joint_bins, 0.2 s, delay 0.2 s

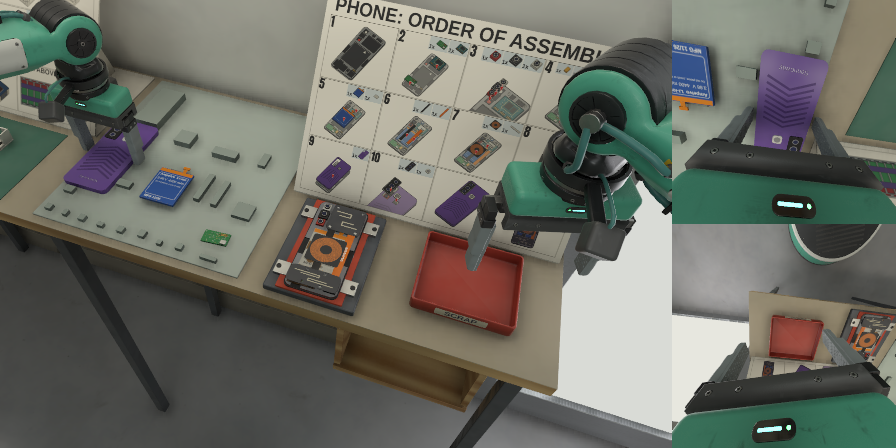R joints 146 77 -126 123 -70 100 -136, 420 -398 165, 0 0 -100, 0 100 0, 110. L joints 100 26 -107 70 103 -81 24, 725 181 16, 0 -1 -100, 30 95 -1, 87. Torso joints 528. Camera 97 -178 594, 64 -2 -77, 2 -100 5

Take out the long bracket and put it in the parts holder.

128 128 128 128 128 128 128 255 129 128 129 128 128 126 128 213 128
